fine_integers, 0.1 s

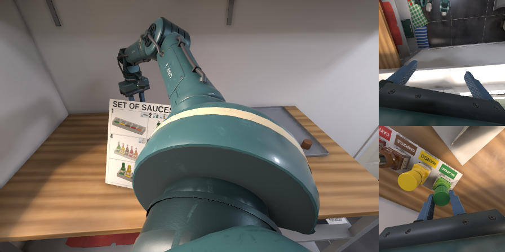R 428 -670 1018, 2 0 -100, 47 88 1, 34. L 459 189 1254, 0 0 -100, 0 100 0, 110. Base. Head -76 36. Camera 51 -84 1398, 20 -78 -59, -97 -25 0
42768,-66969,101835,7586,30304,64,3376,45906,18905,125394,-17,-31412,53,11000,0,0,0,-13223,6326

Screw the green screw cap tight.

42724,-67053,101739,7586,30311,28,4428,45901,18872,125399,-19,-31411,49,11000,3,0,0,-13221,6326
